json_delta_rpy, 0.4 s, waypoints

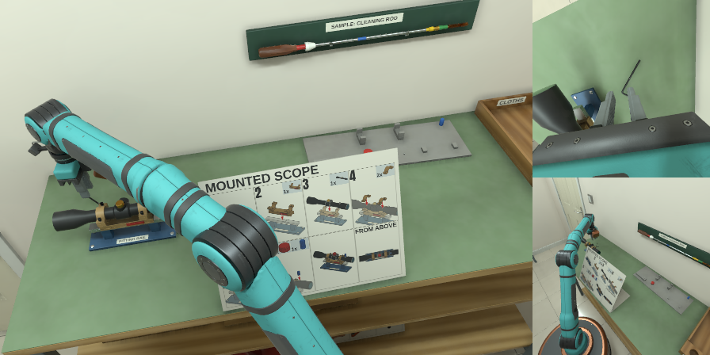R 708 607 937, 0 0 -100, 99 -11 0, 23. Base. Camera -147 204 1757, 70 -6 -72, -15 -99 -7

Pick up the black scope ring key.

{"arm": {"position": {"x": 18.0, "y": -5.1, "z": -25.2}, "rotation": {"roll": -0.2, "pitch": 0.2, "yaw": -23.3}}, "base": {"forward": 0.0, "left": -0.3, "turn_left": 0.0}}
